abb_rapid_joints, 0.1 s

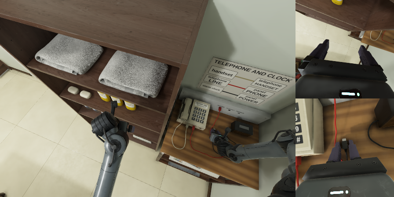R joints 4 58 -87 71 31 -40 -61, 235 -572 800, 46 -49 -74, -73 -69 0, 28. L joints 16 -5 -41 100 50 -105 134, 458 -19 1106, 15 -23 -96, -65 -76 8, 94. Torso joints 658. Base. Camera 218 -31 1773, 43 -23 -88, -47 -88 0
T_ROB_R: MoveAbsJ [4.2,58.0,-87.2,71.0,30.5,-40.1,-60.9], vmax, fine, tool0;
T_ROB_R: g_MoveTo 27.7;
T_ROB_L: MoveAbsJ [16.4,-4.6,-40.7,100.0,49.5,-105.0,134.4], vmax, fine, tool0;
T_ROB_L: g_MoveTo 94.0;
Set_torso [658.1];
Set_base [0.0,0.0,0.0];

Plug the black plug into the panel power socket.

T_ROB_R: g_MoveTo 0.0;
Set_base [0.1,-0.2,0.0];
